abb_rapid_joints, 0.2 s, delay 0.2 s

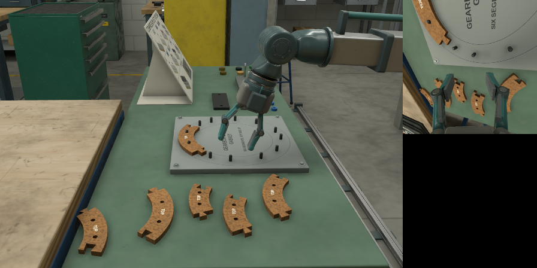R joints -4 94 99 92 0 -74 98, 774 50 88, 34 2 -94, -94 7 -33, 60. Torso joints 616. Base. Camera 870 862 473, -2 -91 -42, -100 2 0
MoveAbsJ [-4.0,94.0,98.9,92.1,-0.4,-74.4,97.7], vmax, fine, tool0;
g_MoveTo 60.4;
Set_torso [616.2];
Set_base [0.0,0.0,0.0];

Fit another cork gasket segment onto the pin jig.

MoveAbsJ [-12.6,93.4,67.5,60.8,-0.3,-74.5,111.5], vmax, fine, tool0;
Set_base [0.0,-0.3,0.0];
